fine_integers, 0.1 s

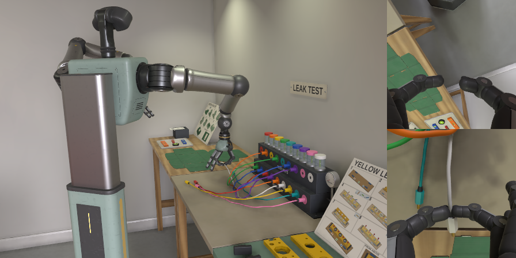R 490 -375 57, -5 3 -100, -68 73 5, 1, tips 0 -11 128, 23 82 143, 0 7 129, -23 87 141. L 433 120 318, 0 0 -100, -10 100 0, 20, tips 0 20 129, 23 -103 129, 0 -18 131, -23 -102 129. Base. Camera -1258 -883 628, 91 35 -20, 35 -94 -4
48984,-37503,5661,11427,-28907,-713,65,0,-1100,12753,2303,8172,14338,0,736,12916,-2303,8714,14117,43279,12031,31833,-1506,31375,10,1952,0,1952,12860,2303,-10273,12912,0,-1770,13080,-2303,-10247,12899,0,0,0

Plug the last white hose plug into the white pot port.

48987,-37485,5869,11431,-28879,-726,0,0,98,12055,2303,7927,14456,0,-1173,11586,-2303,8640,14166,43275,12026,31842,-1506,31374,1,1963,0,1941,12864,2303,-10241,12957,0,-1831,13090,-2303,-10223,12940,-2,5,2
